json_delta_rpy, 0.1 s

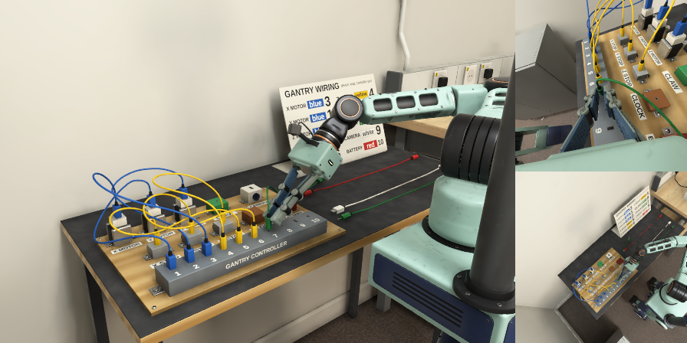R 362 160 79, -5 74 -67, 100 2 -5, 13. Base. Camera -309 676 514, 76 -53 -37, -58 -82 -1

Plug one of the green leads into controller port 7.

{"arm": {"position": {"x": -0.6, "y": 0.2, "z": -3.4}, "grip": 0.00}}
